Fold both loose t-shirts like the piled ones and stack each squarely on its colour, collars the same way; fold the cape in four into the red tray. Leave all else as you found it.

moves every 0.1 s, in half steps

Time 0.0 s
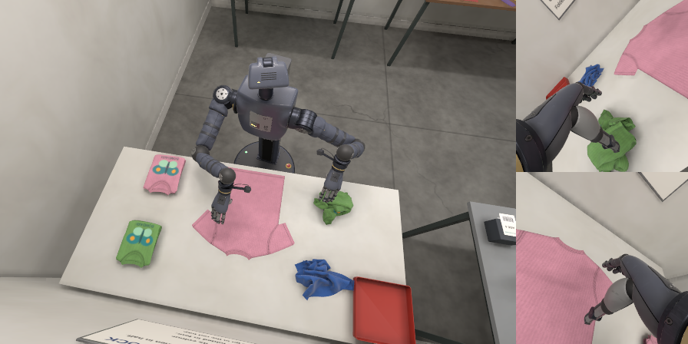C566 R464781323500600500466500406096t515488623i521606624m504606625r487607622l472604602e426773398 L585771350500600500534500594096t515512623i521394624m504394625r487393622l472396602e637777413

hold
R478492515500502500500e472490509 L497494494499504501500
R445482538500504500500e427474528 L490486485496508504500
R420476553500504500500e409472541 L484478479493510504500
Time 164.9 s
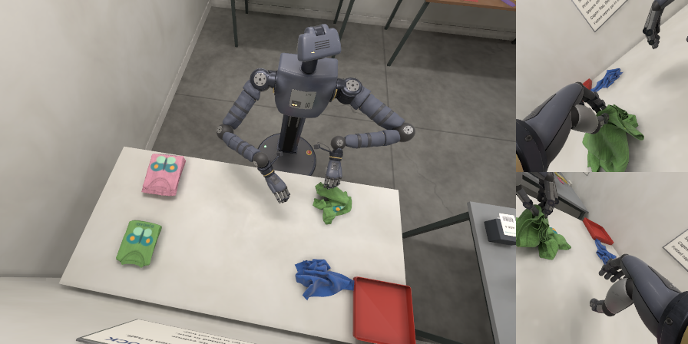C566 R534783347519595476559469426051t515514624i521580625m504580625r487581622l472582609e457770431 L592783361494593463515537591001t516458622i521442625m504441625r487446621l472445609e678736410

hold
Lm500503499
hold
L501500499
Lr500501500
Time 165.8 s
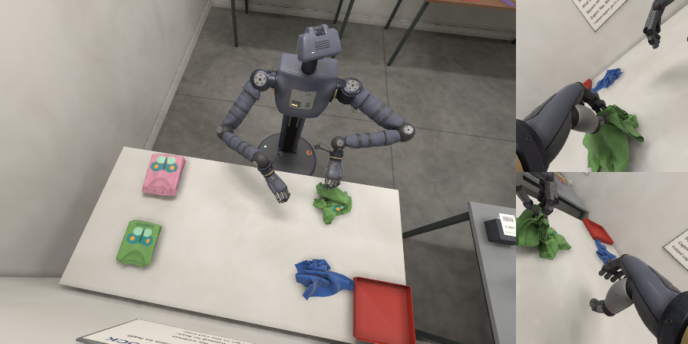C566 R534783347519595476559469426051t515514624i521580625m504580625r487581622l472582609e457770431 L592783360494593463515538591001t516459623i521442626m504442625r487447621l472445609e679736410

hold
Lm500504499l500501500
Lt500490497i499508497r500501500
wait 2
Lt500492497l500501500
Lt500493498i500507498r500501500
Lt500495498m500503499
Li500506498
Lt500496499
Lt500497499i500505498m500502499
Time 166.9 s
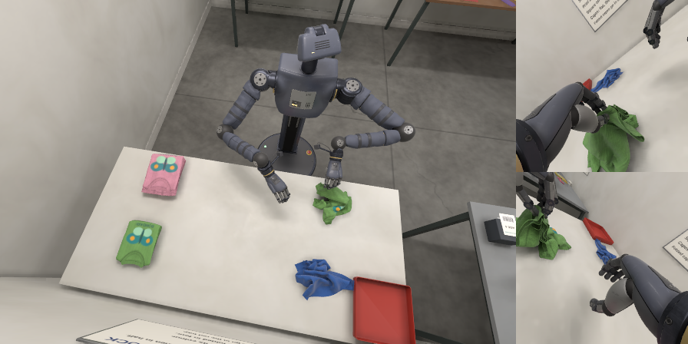C566 R534783347519595476559469426051t515514624i521580625m504580625r487581622l472582609e457770431 L592783360494593463515538591002t516459624i521443626m504443626r487448621l472446609e679736410

hold
Lt500497499i500504499
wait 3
Li500503499
Lt499498499
hold
Li500502499
Lt500496499i500503499
Lt500495499
Lt500493498i499504499
Lt500494498
Lt500495499i499504499
Lt500497499i500503499
hold
Lt500498499l500501500
hold
Lt500499500i500502500
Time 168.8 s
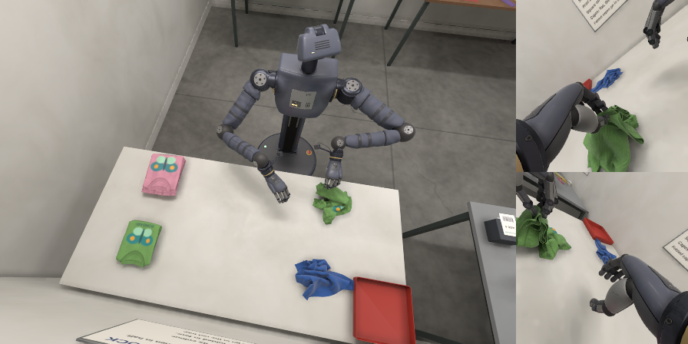C566 R534783347519595476559469426051t515514624i521580625m504580625r487581622l472582609e457770431 L592783360494593463515538591002t516461624i521444626m504443625r487448621l472447609e679736410

Lt500498500
Lt500497499i500502499
Lt500497499r500501500
Li500502499
Lt499498500m500501500
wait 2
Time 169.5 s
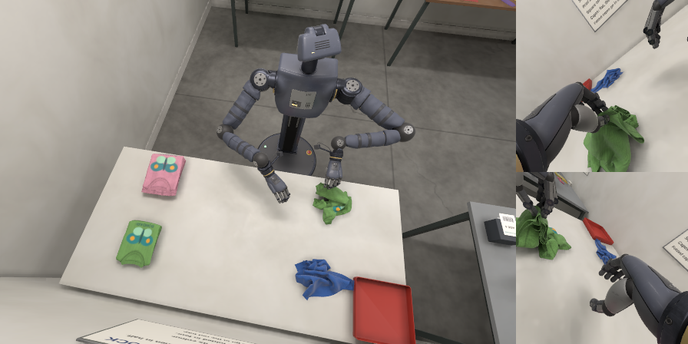C566 R534783347519595476559469426051t515514624i521580625m504580625r487581622l472582609e457770431 L592783360494593463515538591002t515461624i521444625m504443625r487449621l472447609e679736410

hold
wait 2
R500494500e496490499 L500494500
R500484500e496480499 L500484500t500499500e500484500
R499470501e499470501 L500472500e500470500
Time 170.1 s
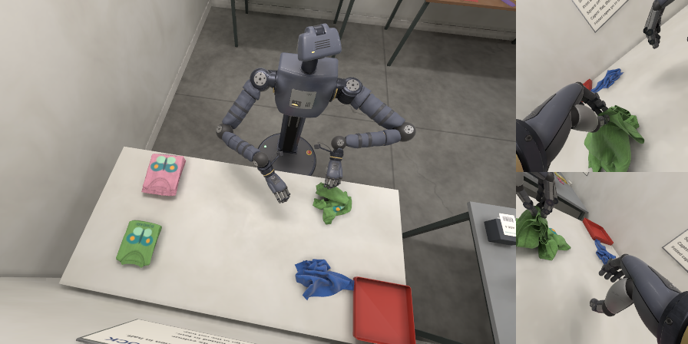C566 R534782347519595476559469426051t515514624i521580625m504580625r487581622l472582609e456768431 L592782360494593463515538591002t515461625i521444625m504443626r487449621l472447609e679734410

R499460501e500460500 L500460500e500460500
R500450500e500454497 L499450501t500498499r500501500l500501500e501454501
R500446500e500452497 L500446500e501452501
R500448500e500454497 L500448500e501452501
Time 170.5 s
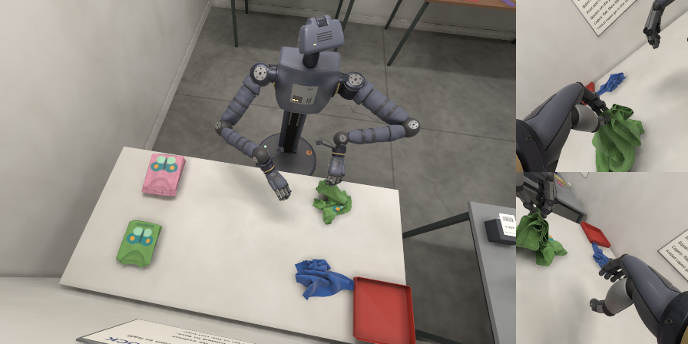C566 R534772347519595476559469426051t515514624i521580625m504580625r487581622l472582609e456758430 L592772360494593463515538591003t515462625i521445625m504443626r487450621l472448609e679725410

R500458500e500458500 L500458500e500458500
R500460500e500460500 L499462501e500460500
R500460500e500460500 L499460501e500460500
R500458500e500460500 L500458500e501458501
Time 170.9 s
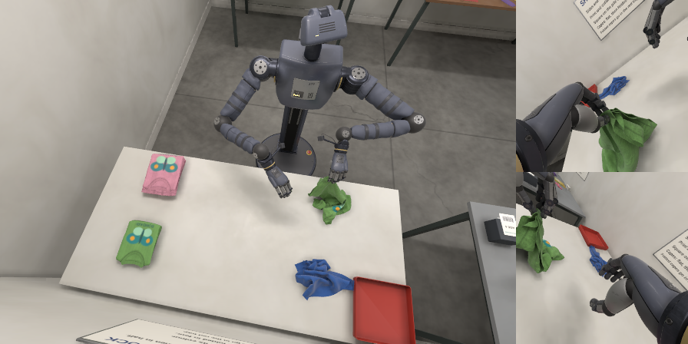C566 R534762347519595476559469426051t515514624i521580625m504580625r487581622l472582609e456749430 L592762360494593463515538591003t515462625i521445625m504443625r487450621l472448609e679715410

R500458500e500460500 L500458500e501458501
R500460500e500460500 L500458500e501458501
R500462500e499460501 L500460500e500460500
R500462500e499460501 L500460500e501460501
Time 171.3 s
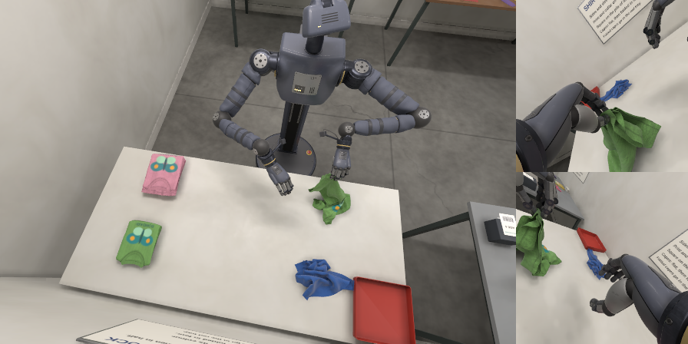C566 R534753347519595476559469426051t515514624i521580625m504580625r487581622l472582609e456740430 L592753360494593463515538591003t515462625i521445625m504443625r487450621l472448609e679707410

R499460501e499460501 L500460500e501460501
R499458501e500460500 L500460500e500458500
R500462500e501462501 L499464501m500501500e500460500
R501474501e502466504 L499474501e500466500
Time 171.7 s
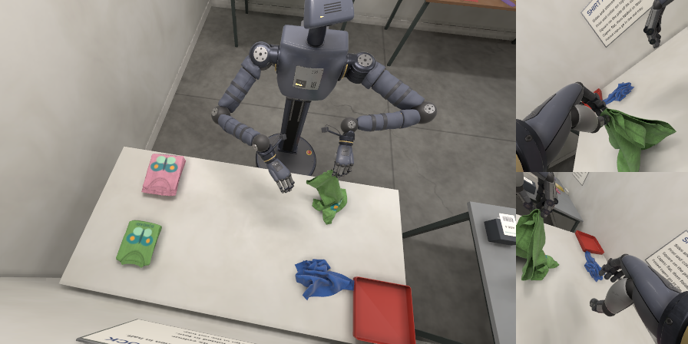C566 R534745347519595476559469426051t515514624i521580625m504580625r487581622l472582609e457732430 L592745360494593463515538591002t515462624i521445625m504444625r487450621l472448609e679698410

R500488500e500480503 L500486500
hold
R500500500
L500498500
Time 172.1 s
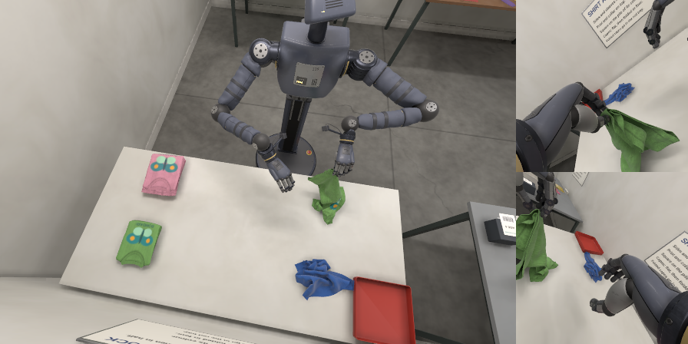C566 R534744347519595476559469426051t515514624i521580625m504580625r487581622l472582609e457729431 L592744360494593463515537591002t515462624i521445625m504444625r487450621l472448609e678696410

hold
hold
hold
R486494512497500497500 L493474496496504502500
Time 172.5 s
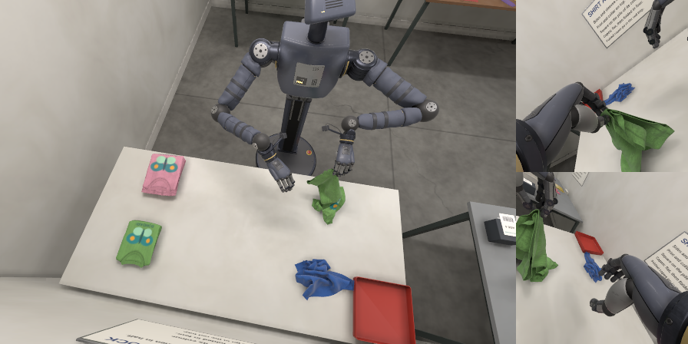C566 R534743347519595476559469426051t515514624i521580625m504580625r487581622l472582609e456729431 L592743360494593463515538591002t515462624i521445625m504444625r487450621l472448609e678696410

R474490522494498495500 L486448492493508502500
R467488526491496495500 L481436493492510503500
R467486526491496495500 L479436494492510503500
R468486525494496495500 L480438492492510503500e498472496
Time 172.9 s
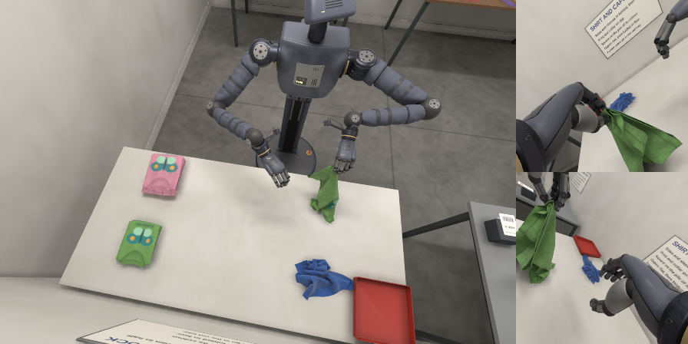C566 R527741352523593471559463429051t515514624i521580625m504580625r487581622l472582609e450729438 L588731358490590458520543588002t515461624i521445625m504444625r487450621l472448609e679692410

R471486522494496495500 L481440491490508502500
R471486519493496493500 L481440491490508502500
R469484518493496493500 L480440492492510503500
R469484518494496495500 L477438492490510505500
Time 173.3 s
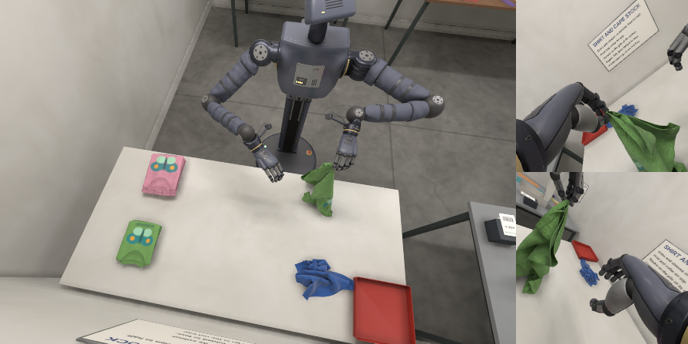C566 R521738356529590467560457433051t515514624i521580625m504580625r487581622l472582609e443727446 L584718356485587453526549583001t515461624i521445625m504445625r487450621l472448609e678687409

R469482515493496493500 L480438492490510505500
R469482512493496493500 L479440491492510503500t500502500i500498500m500499500r500493500l500493500
R471482511491496492500 L479442491492508503500l501495500e491474492
R471482511491498492500 L477442492492508503500l501495500
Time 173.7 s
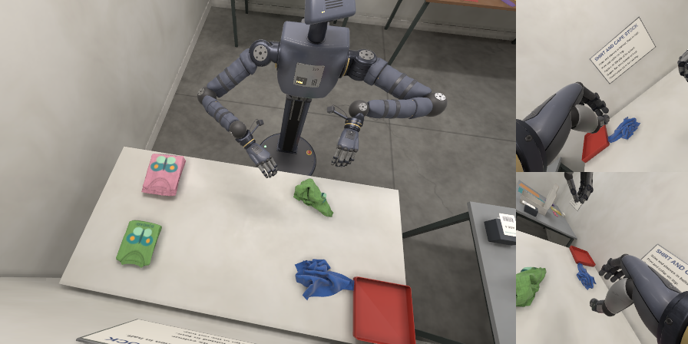C566 R515734359534586463559449437051t515514624i521580625m504580625r487581622l472582609e438724453 L579705354480583449530555578002t515461624i521445625m504444625r487446621l472444609e677682408

R471482511491498492500 L479440491492510503500l500498500
R472478512491496489500 L479440491490510505500l500498500
R473478511491496489500 L477440492492510506500
R472478509491498492500 L476442491492508506500
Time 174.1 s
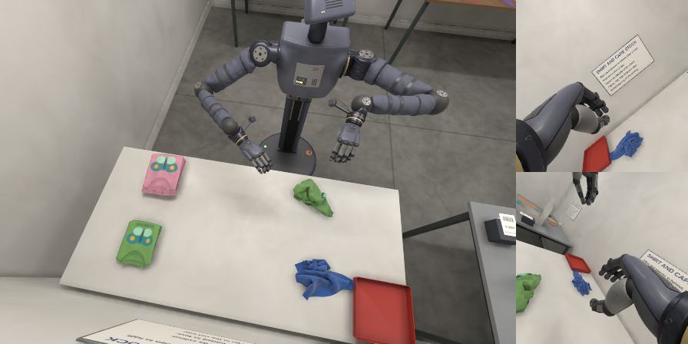C566 R509729361541581458556441442051t515514624i521580625m504580625r487581622l472582609e434722460 L574692352473579445533561572003t515462624i521444625m504444625r487443621l473442609e675678406

R472476509491498492500 L476442491492508503500e487474490
R475476509490498490500 L474442489492510503500
R476478508491498492500 L477444492492510503500
R486486506496498496500 L487466496
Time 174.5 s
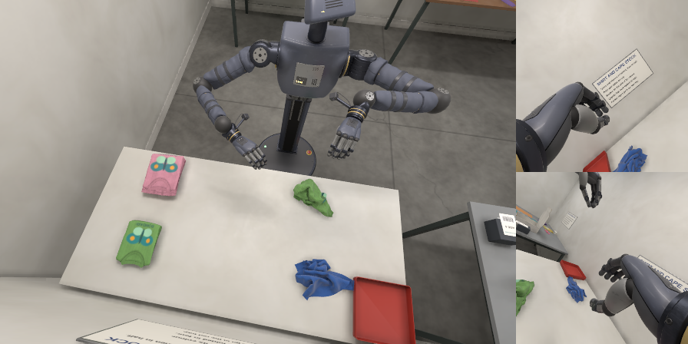C566 R503724363547575453553434447051t515514624i521580625m504580625r487581622l472582609e432721466 L568680350468575443537566566003t515462624i521444625m504444625r487443621l473441609e672674404

R496494502499498499500 L496488499
L501498499499500501500
L501500499
hold
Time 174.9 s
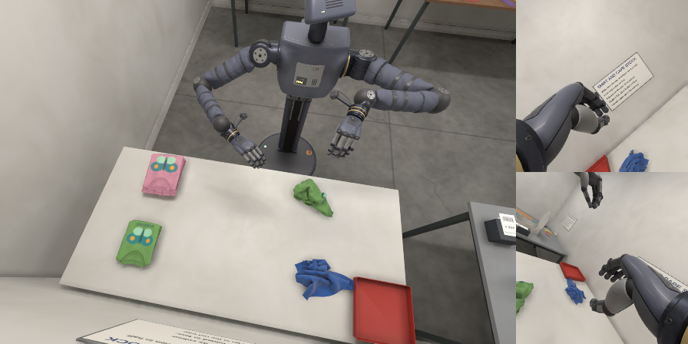C566 R503723363547574453553433448051t515514624i521580625m504580625r487581622l472582609e433721466 L568678350467574442537567565003t515462624i521444625m504444625r487443621l473441609e672673404

hold
hold
hold
R501500501
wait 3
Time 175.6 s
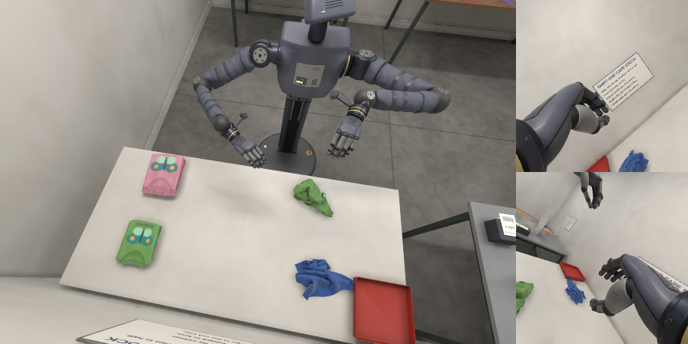C566 R503723363548574453553433448051t515514624i521580625m504580625r487581622l472582609e433721466 L567678350467574442537567565003t515462624i521444625m504444625r487443621l473441609e672674404

R504532498501502501500 L503538503508496497500t500503500i500498500m500498500r500498500l500498500
R511564497504502504500m500499500 L507578504515492495500t500505500i500495500m500496500r500495500l500495500
R515578495507502504500 L510594504517490494500m500496500e497524494
R513576493506502505500t500501500m501500500r500499500 L511594502518490492500t500504500i500496500m500496500r500496500l500496500e497520494
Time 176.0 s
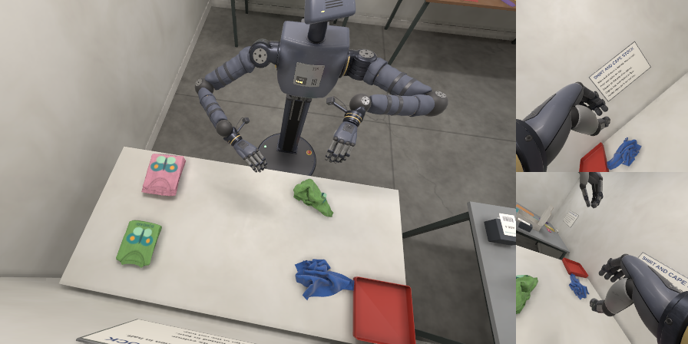C566 R505734363545577455554436445051t515514624i521580625m504580625r487581622l472582609e434725466 L569691351472580447535560572010t515466624i521440625m504440625r487440621l473437609e672677403

R513576495506502505500i500499500m500499500 L510594504520490494500t500504500i500497500m500496500r500497500l500497500e496524493
R511574497504504504500m500500501l501499500 L509592505520490494500t500505500i500496500m500496500r500496500l500496500e494528492
R513576495504504504500m500499500 L509592505518490492500m500496500r500496500l500496500e493530490
R513576495506502505500 L510592504518490492500t500504500i500496500m500496500r500496500l500496500e491528489
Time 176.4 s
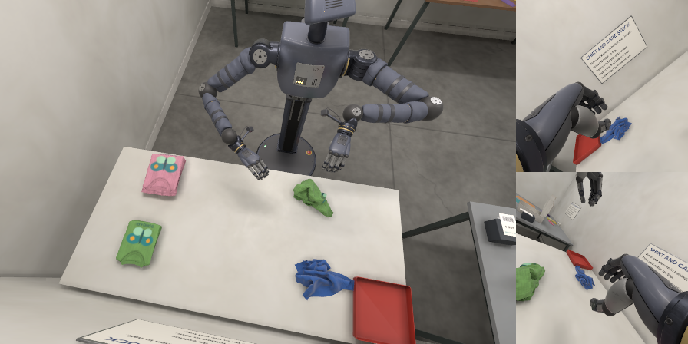C566 R507751361542580457555440442050t515515624i521579625m504579626r487580622l473582609e438730466 L571712352479588457532547582020t515471624i521436625m504436625r487435621l473433609e670683401

R514576494506502505500 L510594504517490494500t500504500i500496500m500496500r500496500l500496500e488528492
R513576495506504505500 L510594504517490494500t500504500i500496500m500496500r500496500l500496500
R513576495504504507500 L510592504518490492500t500504500i500496500m500496500r500496500l500496500
R513574495503502506500r500499500 L510592504520490494500t500504500i500496500m500496500r500496500l500496500
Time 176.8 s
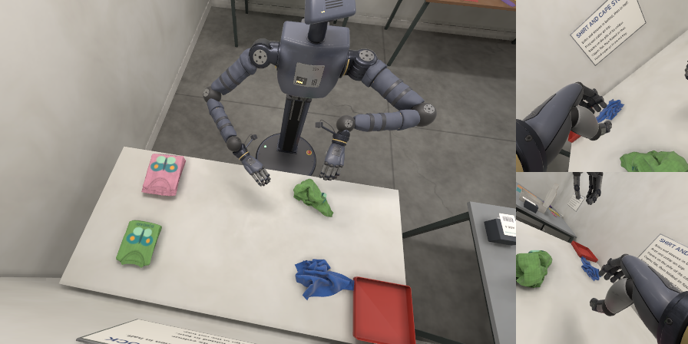C566 R510767360537583459556445438049t515515624i521579625m504579625r487580622l473581609e443736465 L574733353487594468528534590029t515475624i521431625m504431625r487430621l473428609e668690399

R513574495504502504500t500505500i500498500m500499500e522524491 L510594504518490492500t500504500i500496500m500496500r500496500l500496500e486532492
R513576495506502505500t500500501i499500500m499500500l500499500 L510594504517490494500t500505501i500496501m500496500r500496500l500496500e483530492
R513576495506502505500t500504500i500498500m500499500 L509592503517490494500i500496501m500496500r500496500l500496500e483530492
R513576495506504505500t500499500i500500501r500499500 L510592504520490494500t500504500i500496500m500496500r500496500l500496500e481534493
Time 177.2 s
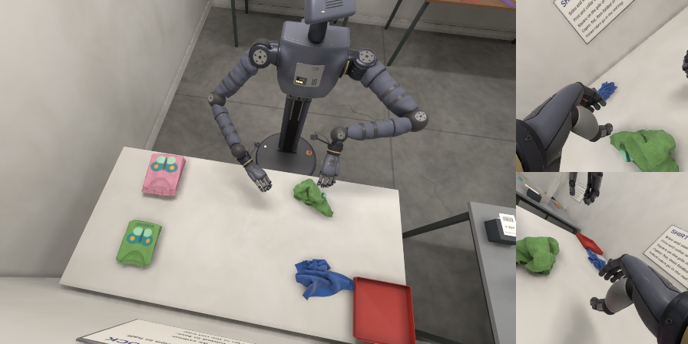C566 R513784359534586462557449436047t515516625i521579625m504578625r487579622l473581609e448742463 L576753354493598480522521595039t515480625i521426626m504426625r487426621l473423609e664697398

R513576495506504505500i500499500 L510594504518490492500t500504500i500496500m500496500r500496500l500496500e481534493
R513570495504502504500 L510588504517492494500e480532495
R508544497503502503500 L506554503510494495500
R501514499
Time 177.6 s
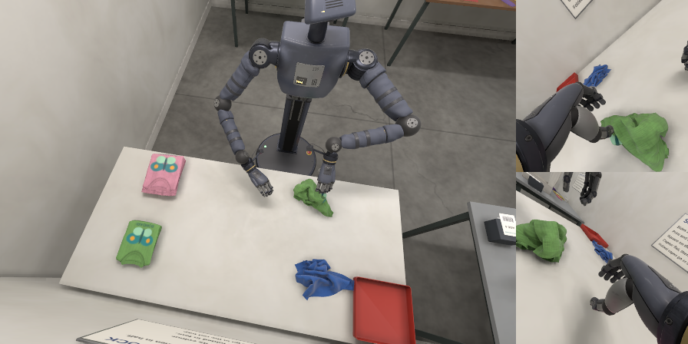C566 R515798359531588464557453433046t515516624i521577625m504578625r487578622l473581609e455747461 L578770355498600492517509598046t514484625i521422626m504422625r487422621l473420609e661704397

L500498500500500500500
hold
L500498500
L500500500
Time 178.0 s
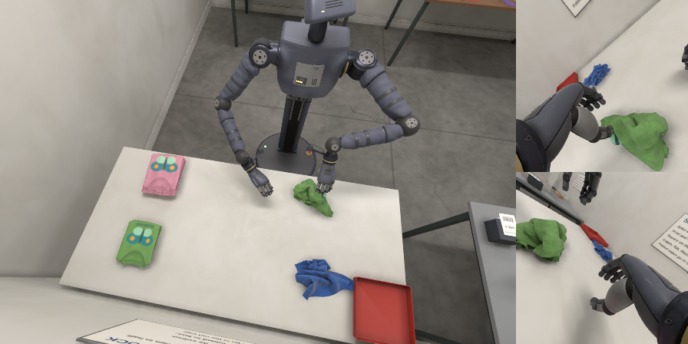C566 R515798359530588464557453433046t515516624i521577625m504578625r487578622l473581609e455747461 L578770355498600492517508598046t514484625i521422626m504422625r487422621l473420609e661704397

hold
hold
R499498499
hold
